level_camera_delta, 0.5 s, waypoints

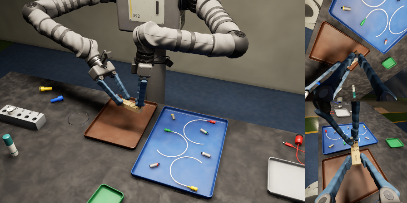R -122 676 841, 58 59 -56, -55 -23 -81, 29. L -52 657 805, -13 97 -20, 12 -19 -97, 11. Camera 1651, 0 63 77, 100 1 0

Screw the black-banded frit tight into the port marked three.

R500500500500500500491 L500500500483638471489
